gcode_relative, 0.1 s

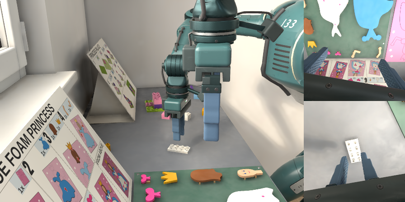R 389 -6 55, 0 0 -100, 19 98 0, 29. L 287 384 269, 0 0 -100, 0 100 0, 110. Base. Camera 281 865 461, 20 -93 -32, -98 -19 -4

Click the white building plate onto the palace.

T1 G91 G1 X-0.1 Y0.5 Z-0.2 A-0.2 B0.0 C0.1 S28.6
